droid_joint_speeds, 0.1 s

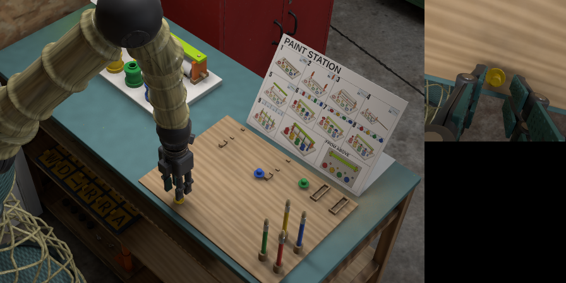R joints 150 29 -12 136 -71 -19 40, 473 -391 75, 0 0 -100, 6 -100 0, 32. Torso joints 618. Base. Camera -153 -1259 1407, 44 51 -73, 76 -65 0

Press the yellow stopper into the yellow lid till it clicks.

[-0.28, -0.21, -0.06, -0.03, -0.21, 0.36, 0.26, 0.72, 0.000, 0.000, 0.000, 0.00]
